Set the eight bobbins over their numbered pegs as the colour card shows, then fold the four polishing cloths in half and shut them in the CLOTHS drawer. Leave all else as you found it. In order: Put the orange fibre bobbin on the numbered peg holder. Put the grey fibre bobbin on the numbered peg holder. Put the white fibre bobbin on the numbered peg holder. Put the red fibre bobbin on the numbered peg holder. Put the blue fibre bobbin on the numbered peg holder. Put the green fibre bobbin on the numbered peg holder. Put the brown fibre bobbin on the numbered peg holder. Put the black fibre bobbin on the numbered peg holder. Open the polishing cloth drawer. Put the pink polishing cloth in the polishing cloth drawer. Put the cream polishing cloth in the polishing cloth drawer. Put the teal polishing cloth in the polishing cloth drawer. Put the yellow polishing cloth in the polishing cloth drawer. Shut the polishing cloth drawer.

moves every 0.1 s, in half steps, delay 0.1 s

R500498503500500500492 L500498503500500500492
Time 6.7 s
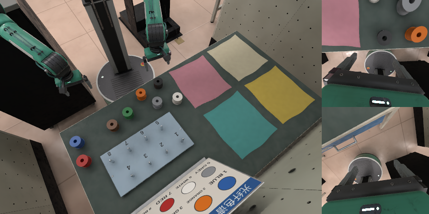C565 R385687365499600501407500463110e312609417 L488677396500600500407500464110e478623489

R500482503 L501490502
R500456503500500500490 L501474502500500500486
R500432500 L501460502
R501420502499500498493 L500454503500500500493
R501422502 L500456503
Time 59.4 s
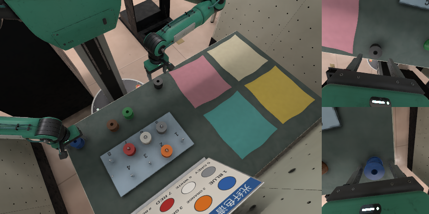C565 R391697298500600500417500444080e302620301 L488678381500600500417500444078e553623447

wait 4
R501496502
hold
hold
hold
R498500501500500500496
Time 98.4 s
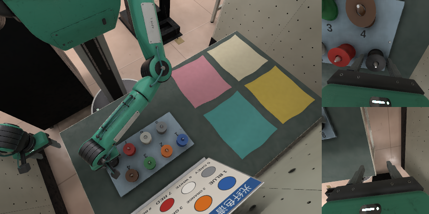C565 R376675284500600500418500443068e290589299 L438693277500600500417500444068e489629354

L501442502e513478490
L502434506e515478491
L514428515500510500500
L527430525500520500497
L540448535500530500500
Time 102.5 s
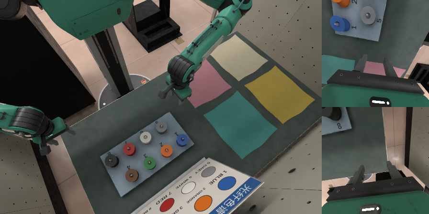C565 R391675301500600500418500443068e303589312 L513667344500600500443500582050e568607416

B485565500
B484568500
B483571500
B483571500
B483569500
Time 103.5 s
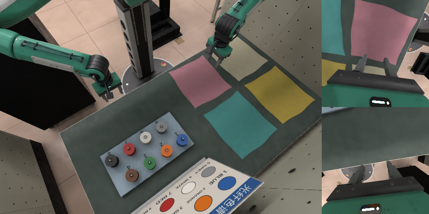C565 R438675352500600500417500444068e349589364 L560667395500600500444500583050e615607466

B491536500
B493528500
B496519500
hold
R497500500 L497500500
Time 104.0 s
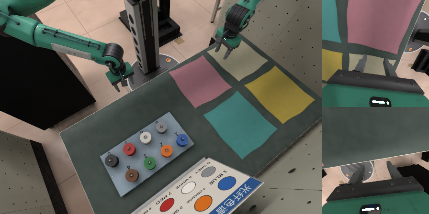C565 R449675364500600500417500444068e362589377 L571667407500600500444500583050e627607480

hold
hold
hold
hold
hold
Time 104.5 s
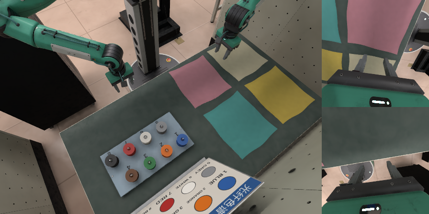C565 R448675363500600500417500444068e362588378 L570667406500600500444500583050e627607480

hold
hold
R494500505497494500500
R487500510497488500497
R483502514494484499500
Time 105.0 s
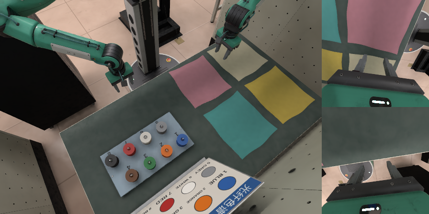C565 R447675364500600499419500441067e362588378 L570667406500600500444500583050e627607480

R478504514493480498497
R474506515492476499500
R469506516490472500496
R468508520489468499500
R463508521489464499497
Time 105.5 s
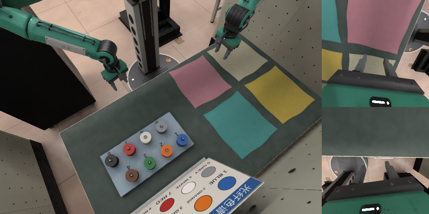C565 R441677367502600493433496426058e358582381 L570667406500600500444500583050e627607480

R460508524489462499500
R460508524489462499496
R462510522488464497500
R464512523486464498500
R466516521484466499500
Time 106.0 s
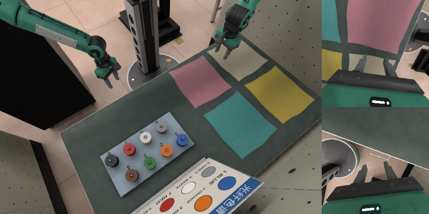C565 R431680372508598484461488409051e353571387 L570667406500600500444500583050e627607480

R468518517482466499495
R470522513478468497500
R473528511475470497500
R477532510472474499500
R482534506470476498500
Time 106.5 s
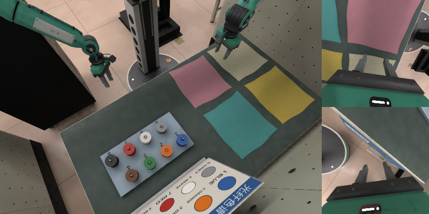C565 R423686376516594469488471405046e352565389 L570667406500600500444500583050e627607480

R487538503468478497500
R492540499468482497500
R494540499465482497500
R494540499465482497500
R496540501464482495500
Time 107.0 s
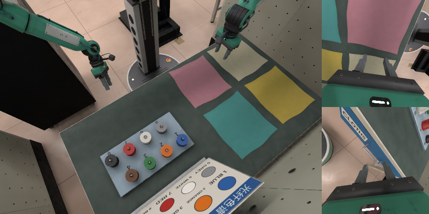C565 R420697376525581447504445417046e353576387 L570667406500600500444500583050e627607480

R497540500465484494500
R496540501466484496500
R496540501466484499500
R496540501465482497500
R497538500466482496500
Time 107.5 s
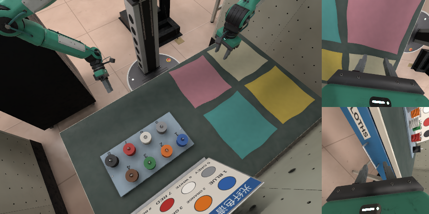C565 R418708375537561430513422439046e356594387 L570667406500600500444500583050e627607480

R497538500468482497500e522568506
R499538498469484499500e525566506
R504536495472484499500e523560507
R505534491476486498500
R512528480483492498500
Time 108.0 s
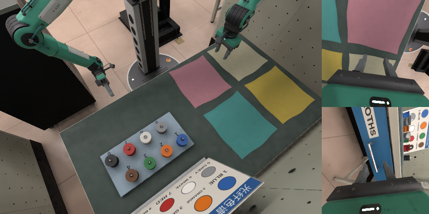C565 R418718374550539423519408465046e361612389 L570667406500600500444500583050e627607480

R519522472490496500500
R520516474496498501500
R515510481
R507504489
hold
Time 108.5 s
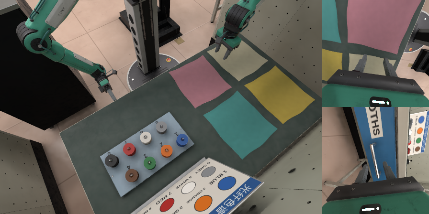C565 R422723368553534422519406472046e365619389 L570667406500600500444500583050e627607480

R501498502
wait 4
R502498503
hold
hold
hold
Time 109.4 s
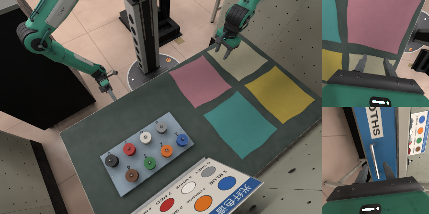C565 R423723368553534422519406472046e365619389 L570667406500600500444500583050e627607480

R509502488
R517508476
R524512469
R522512473
R513506485
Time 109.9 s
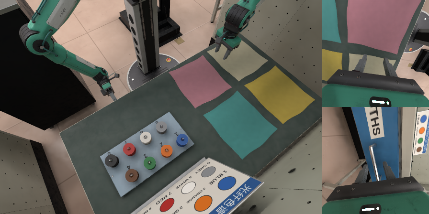C565 R426725363553534422519406472046e367620388 L570667406500600500444500583050e627607480

hold
hold
hold
R500498500500500500492
hold
R501498502500500500492
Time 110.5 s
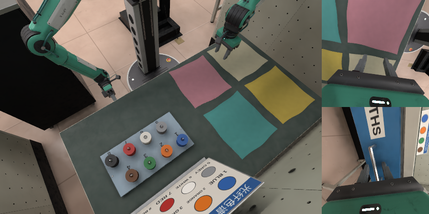C565 R427726361553534422519406472038e368621388 L570667406500600500444500583050e627607480

hold
R500498503500500500492
hold
R500498503500500500492
hold
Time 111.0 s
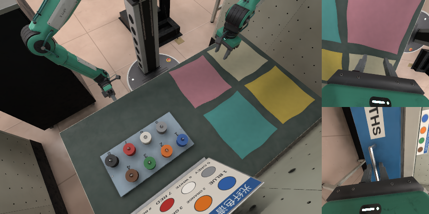C565 R427726361553535423519406471014e368621388 L570667406500600500444500583050e627607480

R501498502500500500494
hold
R500496500499500498496
hold
hold
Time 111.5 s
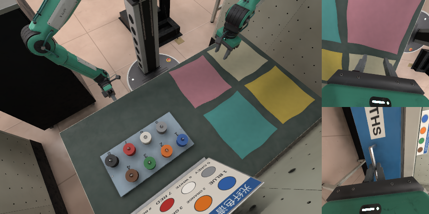C565 R427726361553534423519406472010e368621388 L570667406500600500444500583050e627607480

R500496500500500500500
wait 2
R495496509
R488498520
R477498533
R470498543
R465498553e493500508
R463498554
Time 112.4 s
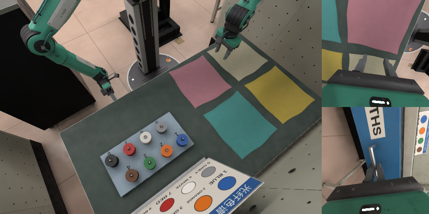C565 R424726366553534423519406472010e367621389 L571667406500600500444500583050e627607480

R463498554
R463498554
R463498554
R463498554
R465498555
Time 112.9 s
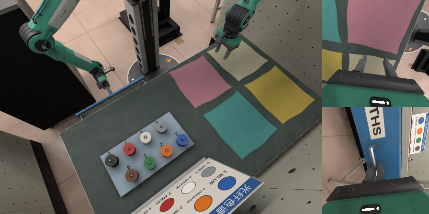C565 R416726378553534422519406472010e365622392 L570667406500600500444500583050e627607480

R463498557
R463498557
R463500557
R465500555e498510514
R466500554
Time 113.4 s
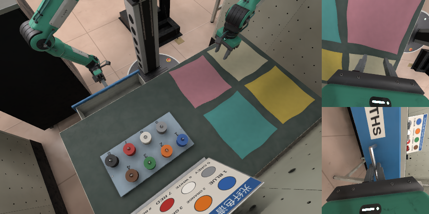C565 R407726390554533422519406473010e363624397 L570667406500600500444500583050e627607480

R468500550
R472500545
R478500537
R484500528
hold
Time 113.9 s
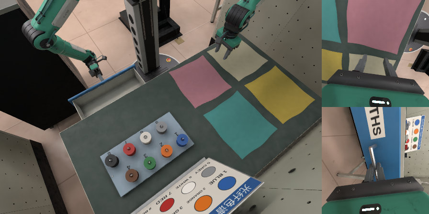C565 R400726400554533422519406473010e362626401 L570667406500600500444500583050e627607480

R496500511
hold
hold
R489500521
R478500537
R472500545
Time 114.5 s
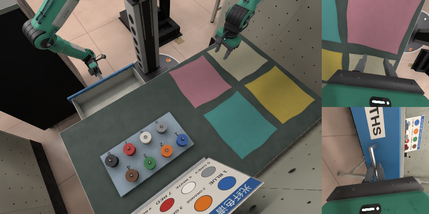C565 R398726403553533422519406473010e362626402 L571667406500600500444500583050e627607480

R475500542
R485500529
hold
hold
hold
R489500521
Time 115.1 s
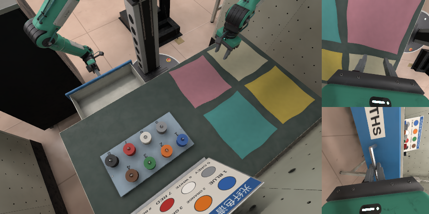C565 R394726409553533422519406473010e361628405 L570667406500600500444500583050e627607480

R480500536
R473500544
R476500541
R485500529
hold
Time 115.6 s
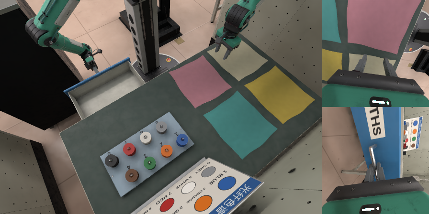C565 R390726415554533422519406473010e360629409 L570667406500600500444500583050e627607480

hold
hold
R490500520
R483500534
R478500540e502512516
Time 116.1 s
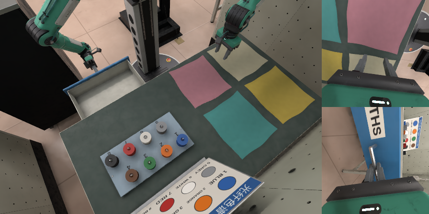C565 R388726417553533422519406473010e360630410 L571667406500600500444500583050e627607480

R481500538
R488500527
hold
hold
hold
R499500508503502500535
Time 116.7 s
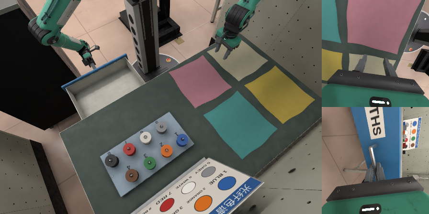C565 R385726422553533422519406473010e361632413 L570667406500600500444500583050e627607480

hold
hold
R501500504500500500500
hold
hold
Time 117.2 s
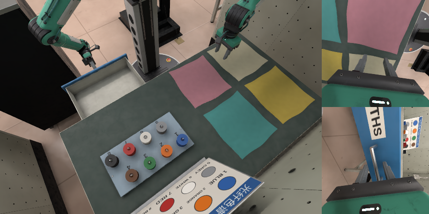C565 R385726423553534422519406472045e360632413 L570667406500600500444500583050e627607480

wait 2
R491492515
R481486530501500502500
R470474543505500504500
R466464544509500505500
R472450532517500512500
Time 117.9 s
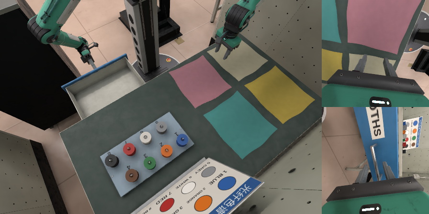C565 R381723428553536423520407470045e359630415 L570667406500600500444500583050e627607480

R479438519528500519500
R485432504530500522500
R490434497533500523500
R495436494533500523500
R497436490533498523500
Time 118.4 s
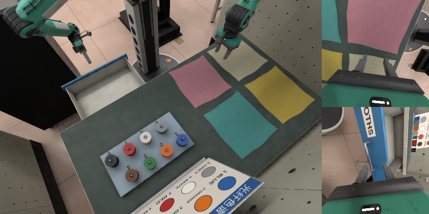C565 R376708432544561434534420450045e352610403 L570667406500600500444500583050e627607480

R506440482532498521500
R516444472532498521500
R534456456532500521500
R549466439529500521503
R560476430526500518500
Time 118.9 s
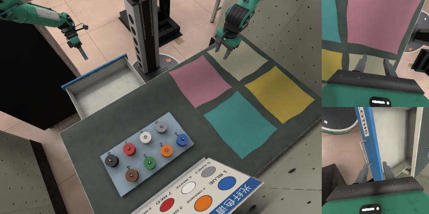C565 R379694425529585456547447430045e351579390 L570667406500600500444500583050e627607480

R564482430522500516500
R566484428522500516500
R564484430521498514500
R562484434523500513500
R558484437520500512500e519474482
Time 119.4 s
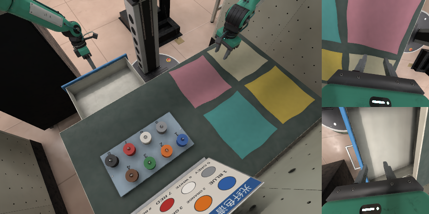C565 R395690406515596475554471421048e354557387 L570667406500600500444500583050e627607480

R556484441520500512500
R551486442518500514500
R551486445517500512500
R546488452516500511500
R539490459513502507503
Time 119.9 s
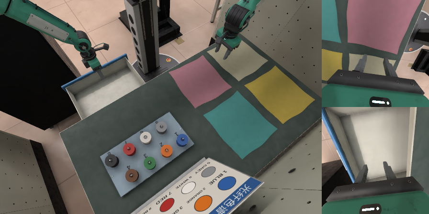C565 R409686390504600493556491418048e359553382 L570667406500600500444500583050e627607480

R529492472509502505500
R519492482505500504500
R508494494502500503500
hold
hold
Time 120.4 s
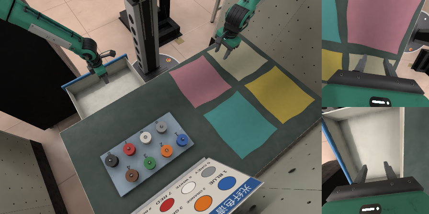C565 R416685382499600501556501417051e360556380 L570667406500600500444500583050e627607480

hold
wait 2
R514498499 L500502503
R532498495 L501504502
R551498493 L501508502
R564498491 L500510500
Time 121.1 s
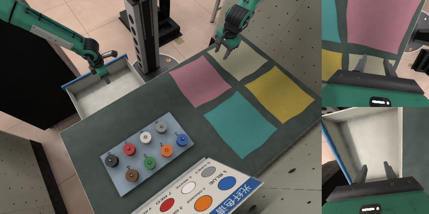C565 R419685382499600501556501417051e359560381 L570668406500600500444500583050e627608480

R575498489 L498512501
R586498486 L500512500
R590498486 L500514500
R596498486 L500516500
R596498486 L501516502
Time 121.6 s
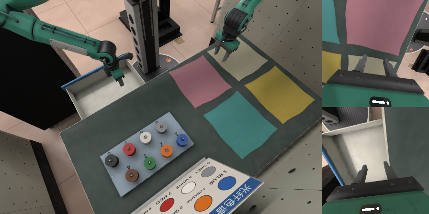C565 R439685378499600501556501417051e354595389 L570671405500600500444500583050e626609480

R596498486 L503514500
R595498489 L502514499
R596498493 L499514498
R594498497 L497514500
R595500502 L498516501
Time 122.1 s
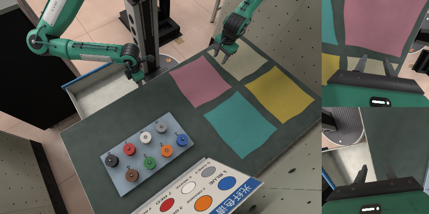C565 R464685374499600501556501417051e373629389 L570675405500600500444500583050e626611479

R595500505 L500516500
R595500507 L500514500
R595498507 L500514500
R596500509 L500514500
R593500509e600538495 L500514500
